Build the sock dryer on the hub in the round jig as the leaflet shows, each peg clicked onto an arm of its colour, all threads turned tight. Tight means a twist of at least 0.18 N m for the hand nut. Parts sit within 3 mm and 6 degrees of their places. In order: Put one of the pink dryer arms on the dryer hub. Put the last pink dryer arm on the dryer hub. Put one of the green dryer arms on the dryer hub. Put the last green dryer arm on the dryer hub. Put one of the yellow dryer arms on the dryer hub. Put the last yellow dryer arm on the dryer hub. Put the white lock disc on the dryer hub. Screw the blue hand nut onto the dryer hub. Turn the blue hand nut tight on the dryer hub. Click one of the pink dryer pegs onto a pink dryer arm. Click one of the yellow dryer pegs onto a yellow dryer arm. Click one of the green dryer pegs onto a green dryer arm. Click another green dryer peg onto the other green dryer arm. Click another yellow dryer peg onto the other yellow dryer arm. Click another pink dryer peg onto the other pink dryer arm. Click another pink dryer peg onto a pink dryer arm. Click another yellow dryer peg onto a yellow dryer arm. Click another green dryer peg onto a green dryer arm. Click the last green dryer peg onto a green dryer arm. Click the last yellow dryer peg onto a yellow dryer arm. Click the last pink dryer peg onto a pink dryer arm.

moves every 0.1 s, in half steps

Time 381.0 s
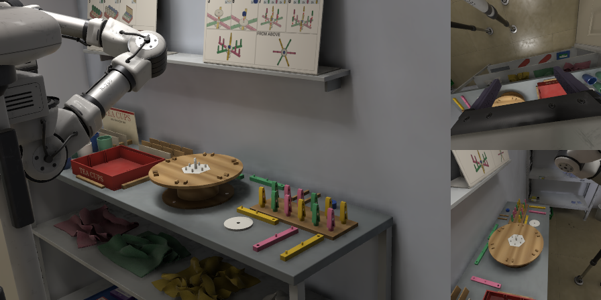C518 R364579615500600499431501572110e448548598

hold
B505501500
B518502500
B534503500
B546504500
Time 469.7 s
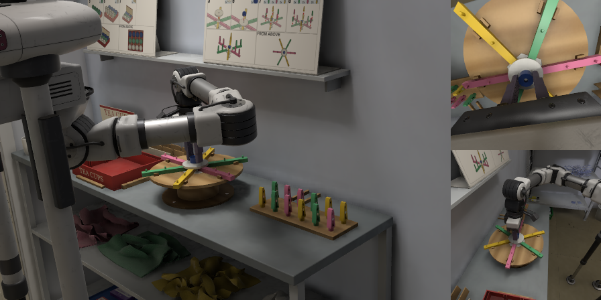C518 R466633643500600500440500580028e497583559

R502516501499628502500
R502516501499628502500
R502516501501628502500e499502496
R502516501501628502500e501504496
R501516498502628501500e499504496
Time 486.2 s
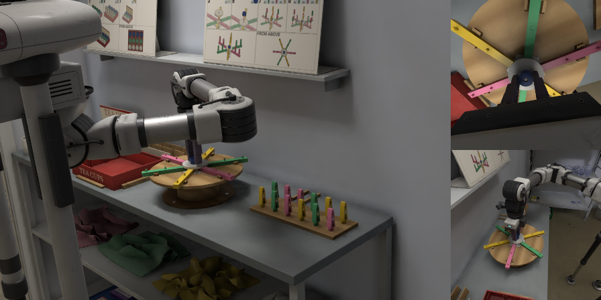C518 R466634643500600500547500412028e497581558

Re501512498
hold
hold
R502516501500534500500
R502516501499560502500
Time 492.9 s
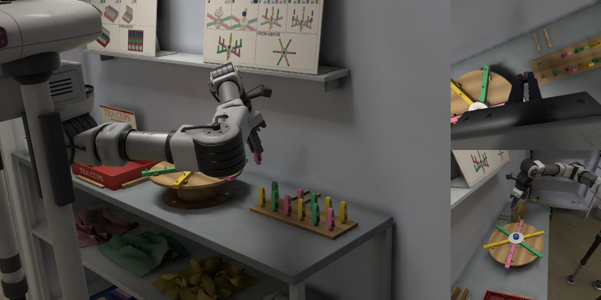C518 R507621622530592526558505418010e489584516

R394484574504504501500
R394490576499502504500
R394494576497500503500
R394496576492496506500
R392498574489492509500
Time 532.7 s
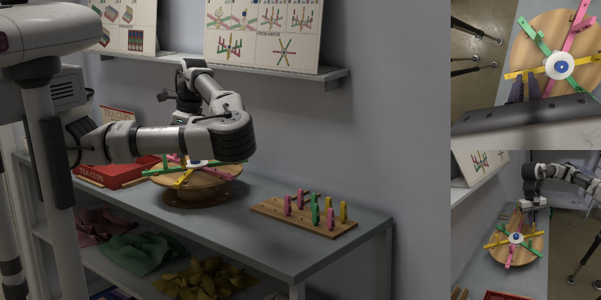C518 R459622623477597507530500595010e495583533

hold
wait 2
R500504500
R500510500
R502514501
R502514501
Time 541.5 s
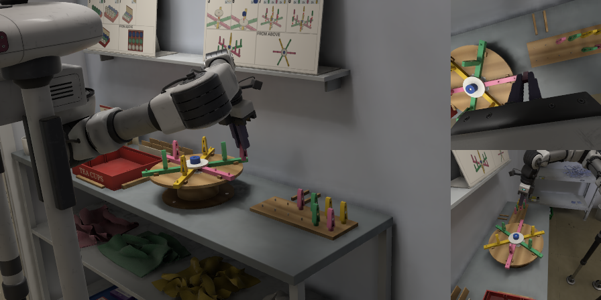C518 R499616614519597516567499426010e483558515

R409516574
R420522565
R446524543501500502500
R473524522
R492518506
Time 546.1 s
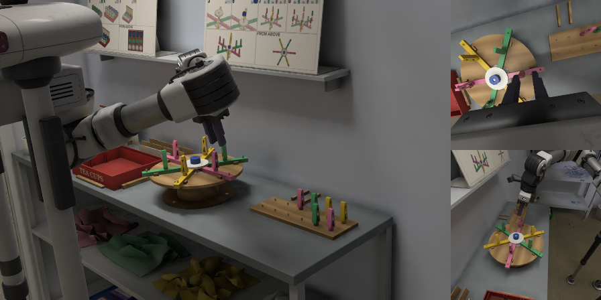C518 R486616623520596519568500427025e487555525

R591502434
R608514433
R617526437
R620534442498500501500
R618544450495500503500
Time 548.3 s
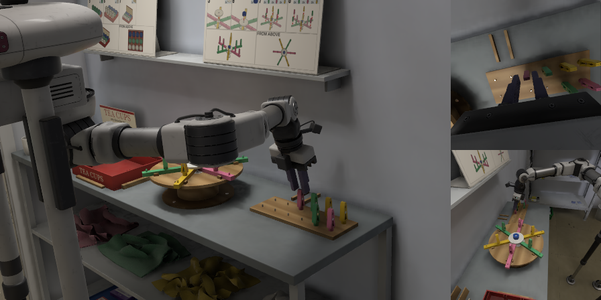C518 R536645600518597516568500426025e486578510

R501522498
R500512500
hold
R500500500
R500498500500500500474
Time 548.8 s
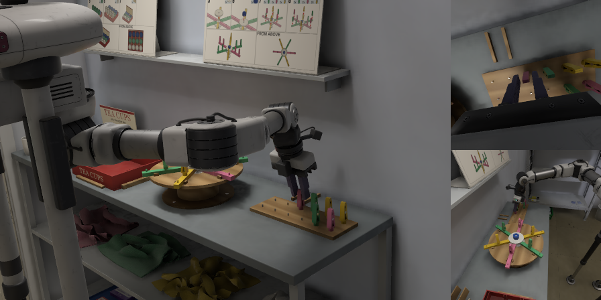C518 R536648600518597516568500426025e486580510

hold
R500500500
hold
hold
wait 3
R500486500
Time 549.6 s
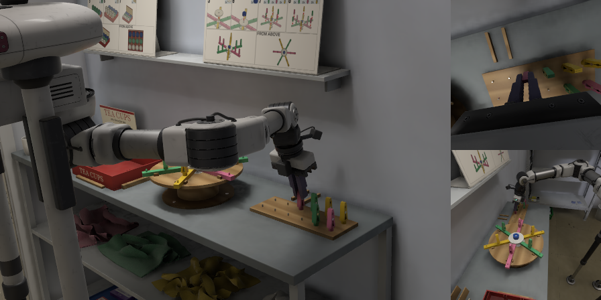C518 R536648600518597516568500426010e486580510

R498466501
R488432507505500495500
R475408514511502491500
R455396529517502482500e476466468
R438400545523502475500
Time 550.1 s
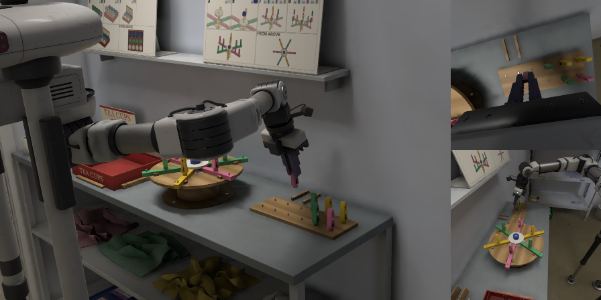C518 R531630603525594522567500426010e482572506

R425414560526500472500
R418428571526500474500
R412444579517500484500
R407456586508500492500
R408470593
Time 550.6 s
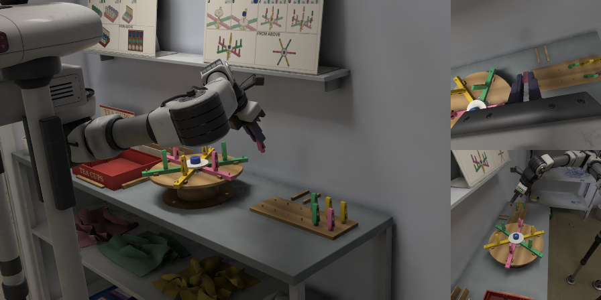C518 R510613621541583537566501425010e482564509

R407478595502500501500
R407486595
R405492594
R405498594499498502500
R402502591496498505500e522496637
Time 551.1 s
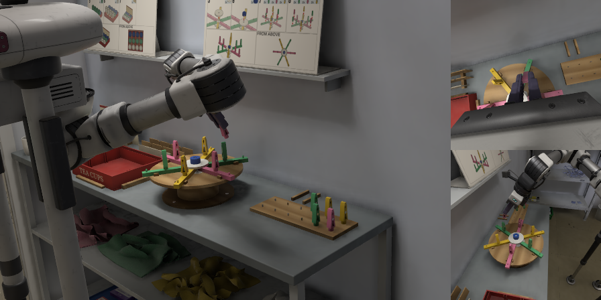C518 R486609645541583537566501425010e490556537

R397506586488498513500e519518647
R393512580482498520500e506516649
R387518570477498525500e489504642
R381522560476498527500e479506633
R387530547479498523500e476514616
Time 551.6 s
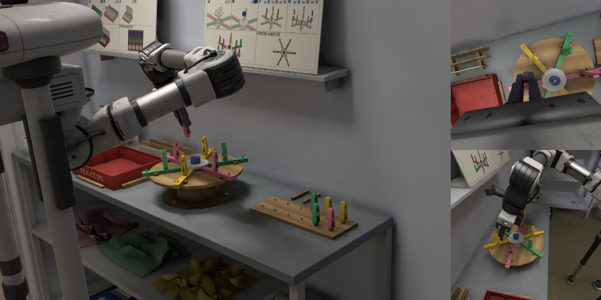C518 R458613664526594524567500426010e491558574

R401540535485498517500e478520594
R434540519491500510500
R464534509496500505500
R489522503
hold
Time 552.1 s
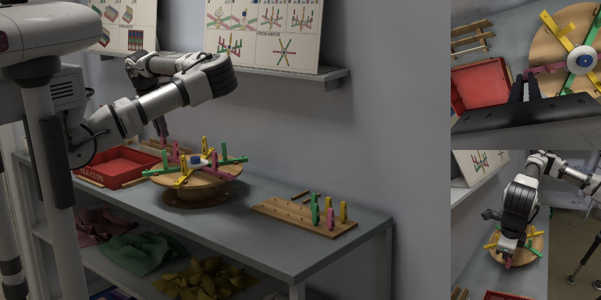C518 R443621669518597516568500426010e487562588

R500504500
hold
hold
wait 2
R502502501
R502506499
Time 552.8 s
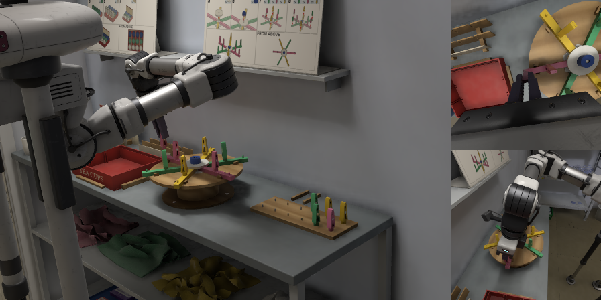C518 R443622669518597516568500426010e488562588

R504510499
R502510499
R500510500
R500510500
R500512500
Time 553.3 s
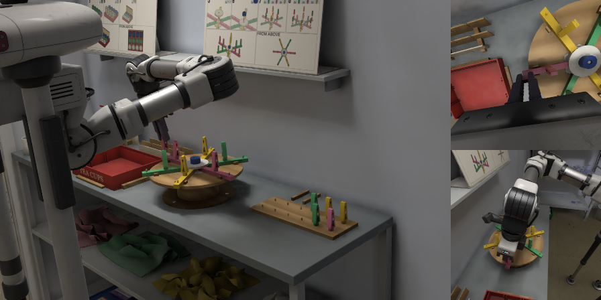C518 R444624669518597516568500426010e488564588

R500512500
R500512500
R500514500
R500518500
R500520500
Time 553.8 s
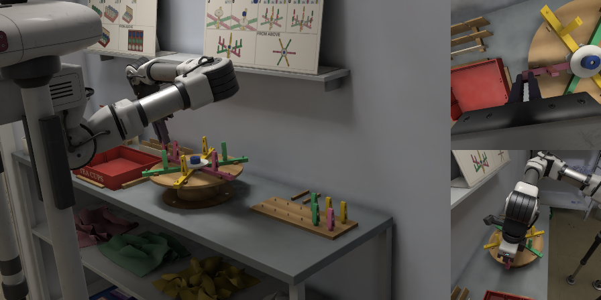C518 R444626669518597517568500426010e488564588

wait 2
R500510500
hold
R500508500
R500500500
R500492500
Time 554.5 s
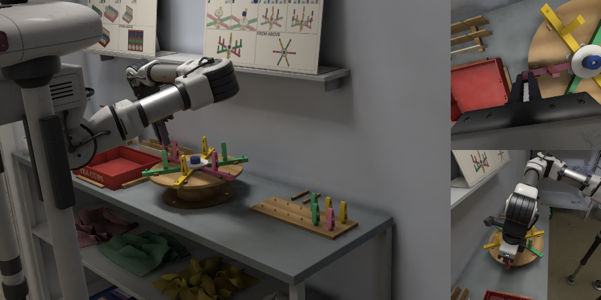C518 R444627669518597516568500426010e488565588

hold
hold
hold
R502498501
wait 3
R500504500
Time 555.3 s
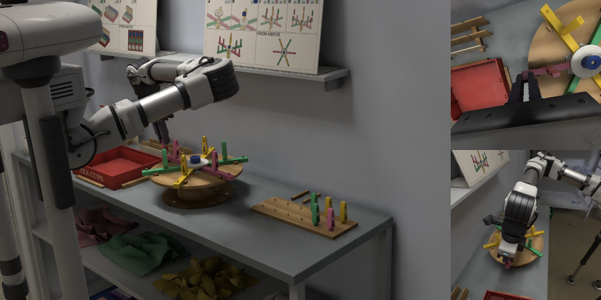C518 R444626669517597516568500426010e488564588

R500508500500500500515
hold
hold
hold
hold
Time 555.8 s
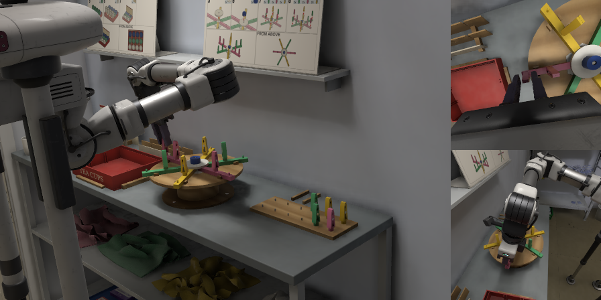C518 R444627669517597516568500426025e488565588

hold
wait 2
R500484500
R501462498
R508428494501500498500
R519404483
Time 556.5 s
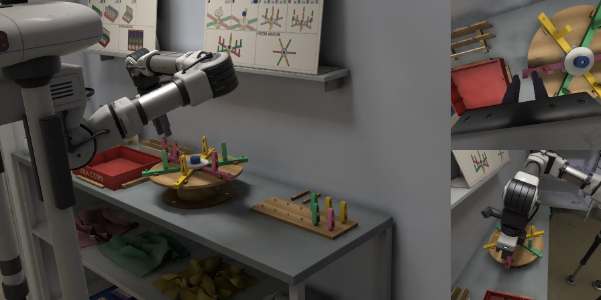C518 R445620669518597516568500426025e488561587

R543398464503500497500
R569410445505500495500
R591434428507500491500e523490388
R601452422507500491500e522502377
R604468417507500491500e515512371
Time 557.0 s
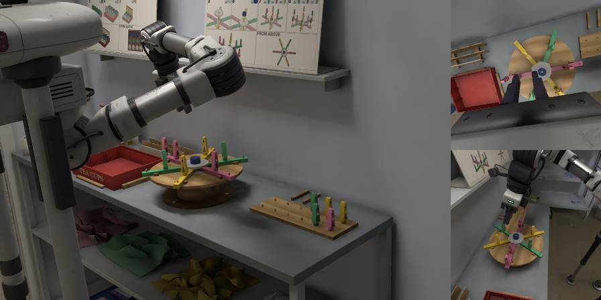C518 R465598652523595522568501426025e491555563

R609476416507500490500e507518369
R609484414509500490500
R609488416509500490500
R609496416510502488500
R609500416508502488500
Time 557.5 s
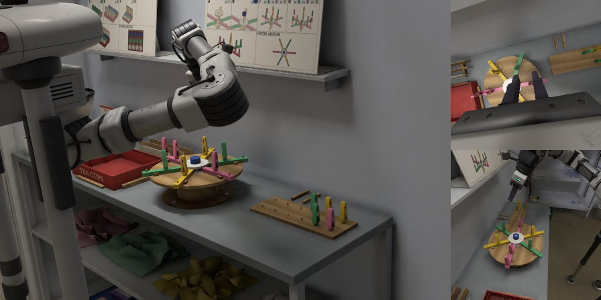C518 R492595631532590530568500426025e491562530

R609506414508500488500
R609512414509500490500
R609522414509500490500
R606530417509502490500
R602542418509502490500
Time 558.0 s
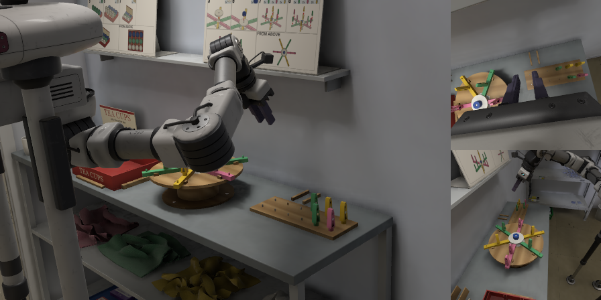C518 R519600610539584537568501426025e482576505

R599552422509500490500
R596564425507500490500
R591574428507500491500
R583584432506502493500
R575592438504502493500
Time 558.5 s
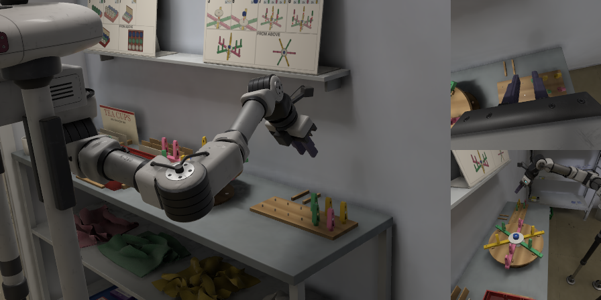C518 R541616593544579542568501426025e473595493

R562600449
R549600460501500498500
R529580477
R513554489
R503528497
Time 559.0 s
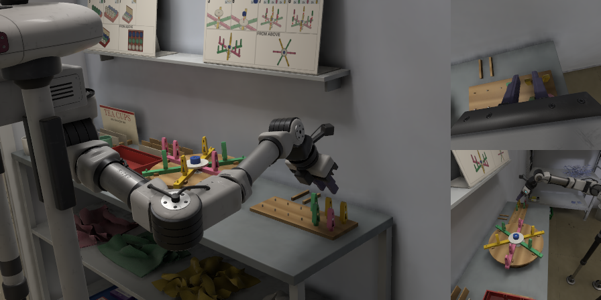C518 R551637584546578543568500427025e468607491

R501514498
hold
hold
hold
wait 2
R501508502
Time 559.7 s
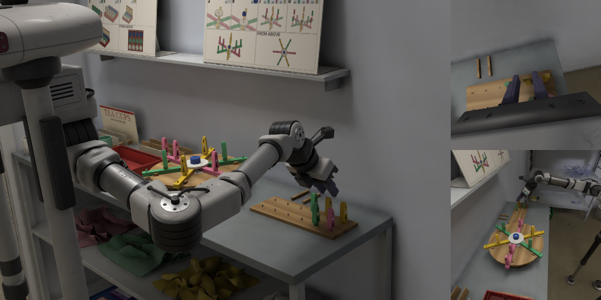C518 R551639584546578542568500426025e467608491

R501520504
R499530504
R499534502
R500528500
R500522500
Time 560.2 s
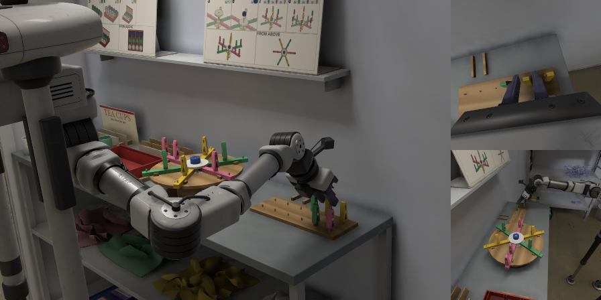C518 R551646585546578542568500426025e467612492

R501510498
R501504498
hold
R500500500500500500474
hold
hold
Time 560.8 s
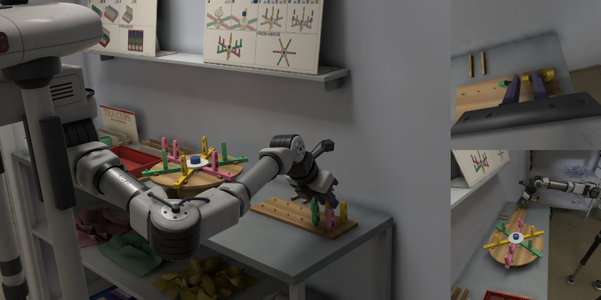C518 R551647584546578542568500426017e466613491

hold
hold
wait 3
R500486500
R499466502
R493434510501502498500
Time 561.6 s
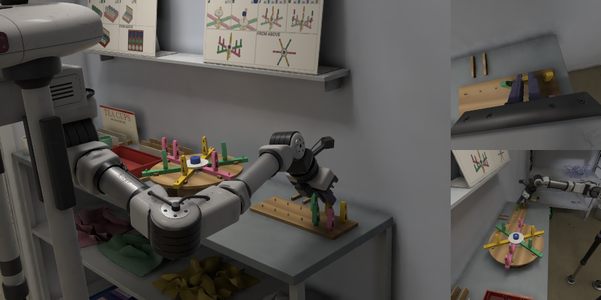C518 R551644585546578542568500426010e467611491

R482414526502506499500
R463414552502512499500
R446428574504520499500
R435448590507528498500e544482543
R429464597511532499500e550494560
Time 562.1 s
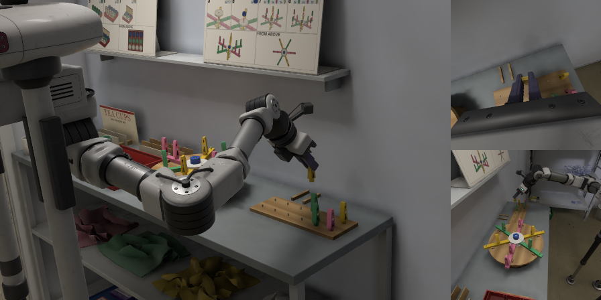C518 R541625598553576538557501418010e474602496

R426478600511534497500
R425484599514536496500
R425490599514538496500
R423494597513540497500
R421496596511540499500e559464637
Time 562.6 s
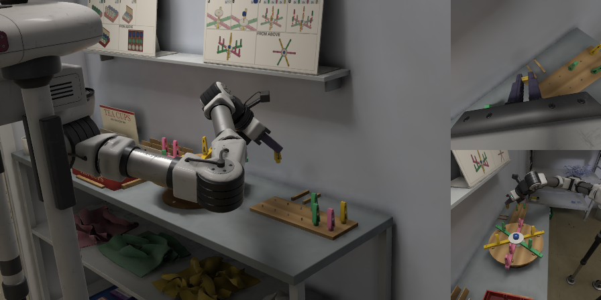C518 R522621623566571527528510405010e489602521

R421496598510538501500e552414647
R421496598508538500500
R419500596508538500500
R419504598506536500500
R420502600506532500500
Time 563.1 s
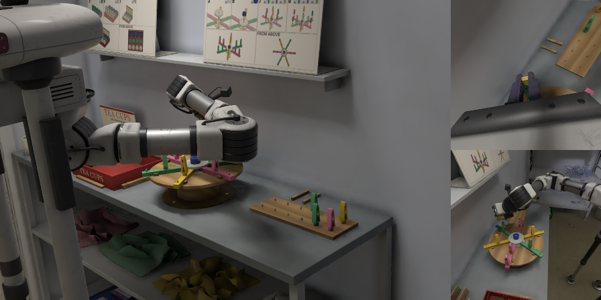C518 R502621648572569508496517402010e497592562

R420502600505526497500e461328655
R421500598502524499500e430262647
R426502585488524513500e416318638
R426508579477522531500e423436620
R449504556479512531500e453492578
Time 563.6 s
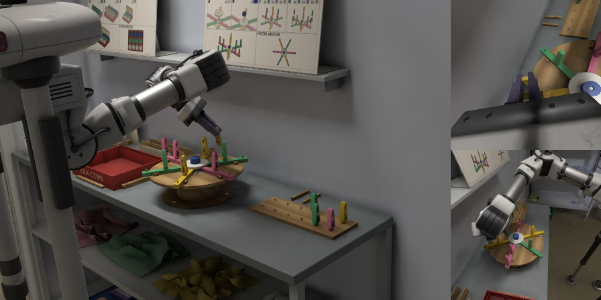C518 R483622671567573488474508404010e482560598

R471506531486506519500
R486502515
R492502508e489490511
R497502503
hold
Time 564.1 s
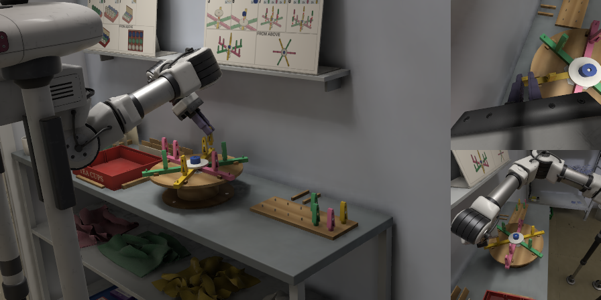C518 R479623675560578482471500404010e478560604

hold
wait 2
R502504501
R502508501499500502500
R502510501
R502508501
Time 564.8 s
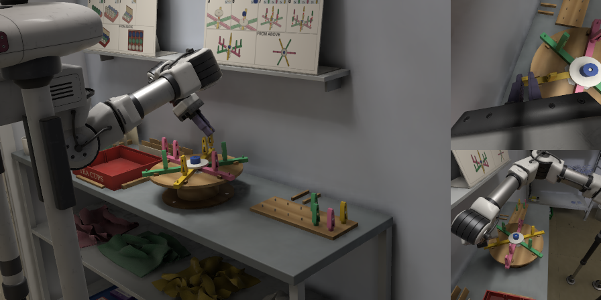C518 R479624675560578481471500404010e478561604

R502508501
R500510500
R499514502
R499518502
R500524500
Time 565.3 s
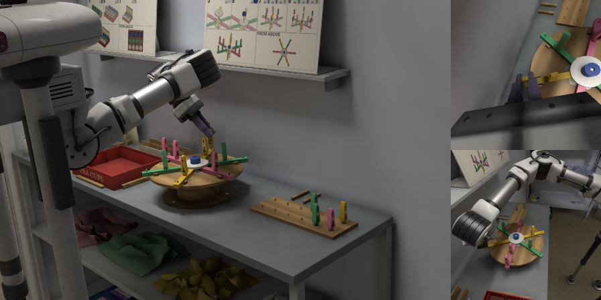C518 R480625675561577481471500404010e478561605

R500528500
hold
hold
R502524501
R502518501
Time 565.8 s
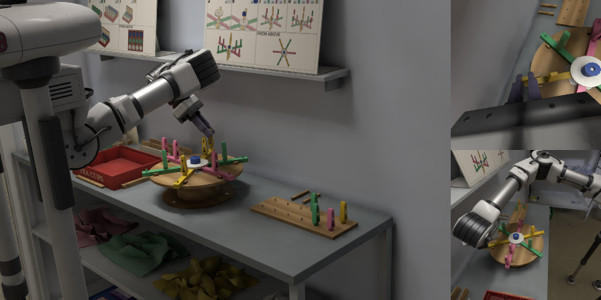C518 R479625675561577482471500404010e477561605

R502506501
R500494500
R500488500
R502488499
R500494500
